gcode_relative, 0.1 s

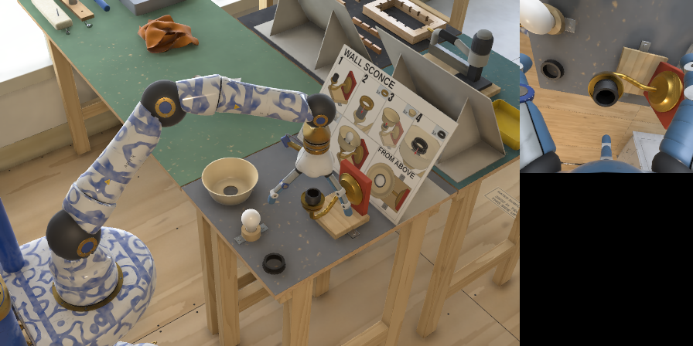R 593 -148 129, 0 -1 -100, 95 -31 0, 142, tips 0 -104 132, 90 52 133, -90 52 133. Base. Camera -164 -1002 1266, 42 60 -69, 82 -58 0

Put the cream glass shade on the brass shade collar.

G91 G1 X-2.0 Y3.9 Z15.5
M100 (thumb) 0.0 -1.5 -1.2
M100 (index) 1.1 1.0 -1.1
M100 (middle) -1.0 0.5 -1.0
